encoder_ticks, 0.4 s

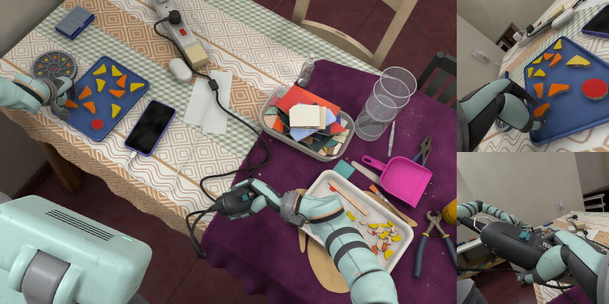R joints 101 54 -108 90 -3 65 115, 447 -25 161, -79 48 -37, 49 87 8, 13, tips 11 14 106, 21 47 104, 5 33 91. L joints 60 107 -84 117 46 -39 99, 443 487 23, 0 0 -100, -93 -38 0, 14, tips 13 -21 104, 13 -58 106, 5 -36 62. Torso joints 169. Base. Camera 126 -202 1155, 38 23 -90, 63 -77 7
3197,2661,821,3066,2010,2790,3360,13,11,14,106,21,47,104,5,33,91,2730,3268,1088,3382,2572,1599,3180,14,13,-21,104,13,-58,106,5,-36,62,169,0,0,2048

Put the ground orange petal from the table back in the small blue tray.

3199,2661,820,3067,2009,2789,3362,0,15,29,105,17,33,99,5,29,87,2751,3306,1106,3403,2650,1589,3118,14,13,-21,104,13,-58,105,5,-36,62,169,0,0,2048
